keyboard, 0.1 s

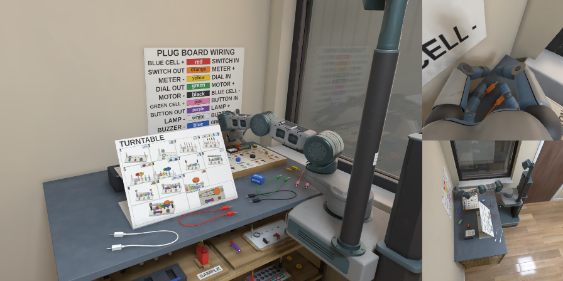R 171 542 1652, 30 56 77, 52 58 -62, 35, tips 0 -21 158, 20 0 157, 0 33 157, -33 0 157. Base. Camera 610, 1 33 94, 100 -2 0

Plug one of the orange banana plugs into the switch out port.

> z3
